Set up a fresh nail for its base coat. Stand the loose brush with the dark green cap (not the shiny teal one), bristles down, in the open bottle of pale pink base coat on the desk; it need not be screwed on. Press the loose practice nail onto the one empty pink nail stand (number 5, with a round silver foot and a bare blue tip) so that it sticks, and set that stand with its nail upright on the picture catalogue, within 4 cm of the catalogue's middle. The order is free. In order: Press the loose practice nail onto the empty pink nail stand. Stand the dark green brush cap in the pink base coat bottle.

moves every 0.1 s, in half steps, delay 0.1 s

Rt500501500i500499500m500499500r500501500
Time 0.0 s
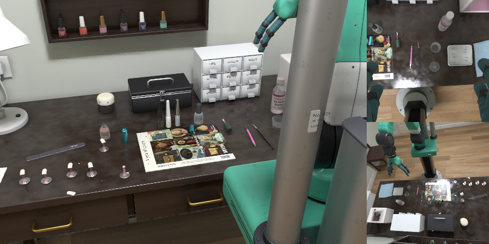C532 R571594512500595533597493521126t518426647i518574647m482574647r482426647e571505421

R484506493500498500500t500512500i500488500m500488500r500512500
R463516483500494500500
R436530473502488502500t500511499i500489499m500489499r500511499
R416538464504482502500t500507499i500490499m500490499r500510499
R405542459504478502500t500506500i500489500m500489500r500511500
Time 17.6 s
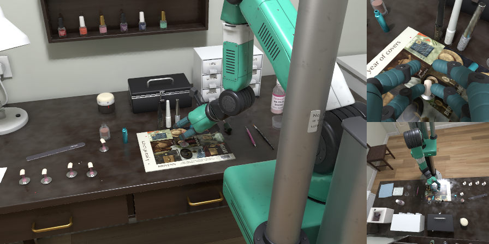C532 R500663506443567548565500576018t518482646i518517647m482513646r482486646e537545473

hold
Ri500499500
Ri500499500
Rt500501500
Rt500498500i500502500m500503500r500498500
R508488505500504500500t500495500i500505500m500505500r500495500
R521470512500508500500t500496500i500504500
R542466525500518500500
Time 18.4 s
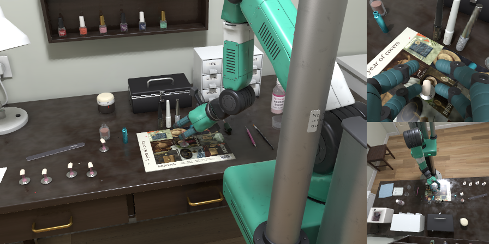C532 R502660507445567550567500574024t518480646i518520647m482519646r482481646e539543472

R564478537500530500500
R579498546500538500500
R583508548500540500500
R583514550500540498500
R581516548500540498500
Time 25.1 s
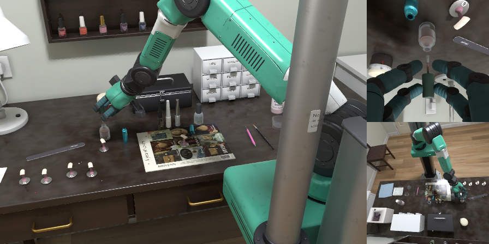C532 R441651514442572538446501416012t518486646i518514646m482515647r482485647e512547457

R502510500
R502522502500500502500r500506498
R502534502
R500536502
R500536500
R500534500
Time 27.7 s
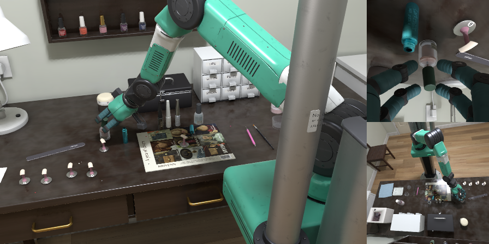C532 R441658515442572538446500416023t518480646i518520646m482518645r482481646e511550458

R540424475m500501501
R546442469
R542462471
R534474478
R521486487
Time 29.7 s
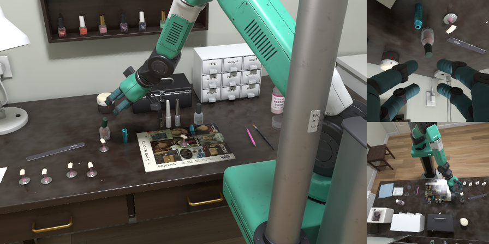C532 R453641507442572538446500416023t518480646i518520646m482520646r482480646e520535451

hold
hold
hold
hold
hold
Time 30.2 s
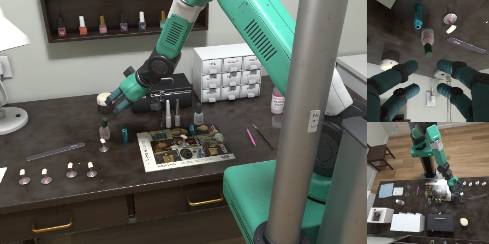C532 R453641507442572538446500416023t518480646i518520646m482520646r482480646e520535451

hold
hold
hold
hold
hold
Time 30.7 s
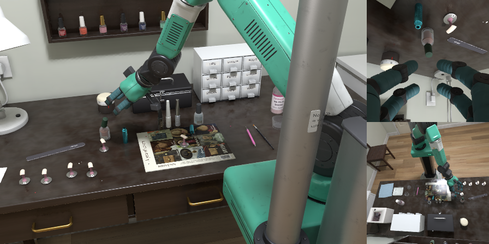C532 R453641507442572538446500416023t518480646i518520646m482520646r482480646e520534451

hold
hold
hold
hold
hold
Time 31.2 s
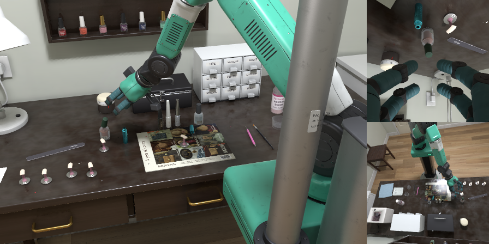C532 R453641507442572538446500416023t518480646i518520646m482520646r482480646e520535451

hold
hold
hold
hold
hold
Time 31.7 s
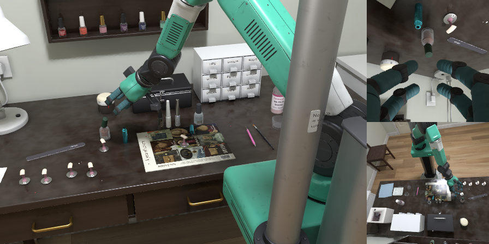C532 R453641507442572538446500416023t518480646i518520646m482520646r482480646e520535451

hold
hold
hold
hold
hold
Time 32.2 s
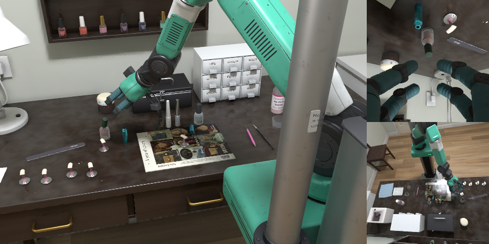C532 R453641507442572538446500416023t518480646i518520646m482520646r482480646e520534451

hold
hold
hold
hold
hold
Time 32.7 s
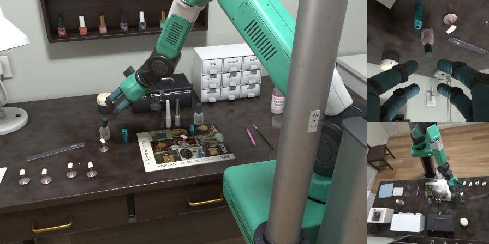C532 R453641507442572538446500416023t518480646i518520646m482520646r482480646e520535451

hold
hold
hold
hold
hold
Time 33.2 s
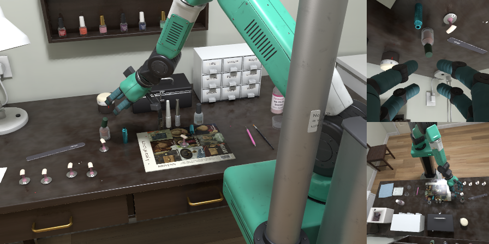C532 R453641507442572538446500416023t518480646i518520646m482520646r482480646e520535451

hold
hold
hold
hold
hold
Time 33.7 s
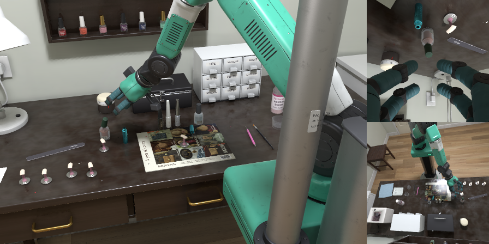C532 R453641507442572538446500416023t518480646i518520646m482520646r482480646e520535451

hold
hold
hold
hold
hold
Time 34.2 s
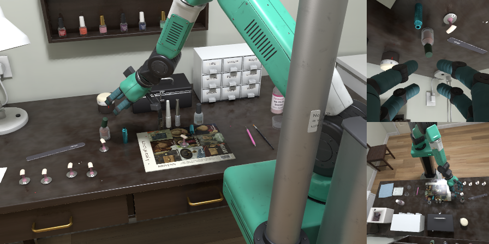C532 R453641507442572538446500416023t518480646i518520646m482520646r482480646e520535451

hold
hold
hold
hold
hold
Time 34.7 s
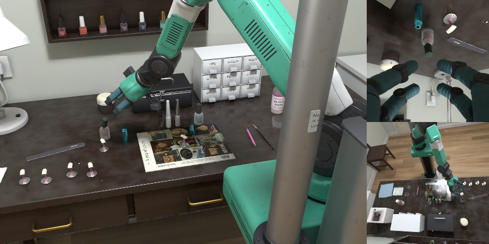C532 R453641507442572538446500416023t518480646i518520646m482520646r482480646e520535451

hold
hold
hold
hold
hold
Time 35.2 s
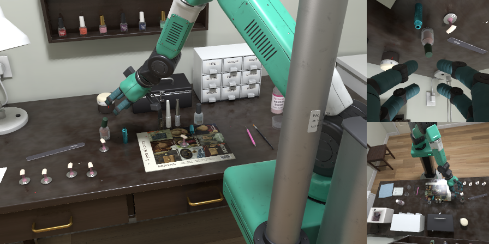C532 R453641507442572538446500416023t518480646i518520646m482520646r482480646e520535451

hold
hold
hold
hold
hold
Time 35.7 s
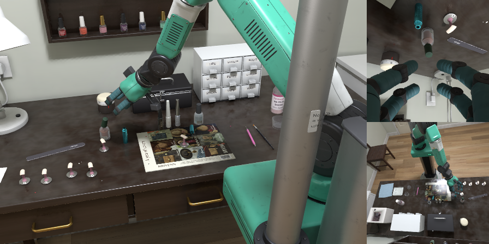C532 R453641507442572538446500416023t518480646i518520646m482520646r482480646e520535451

done
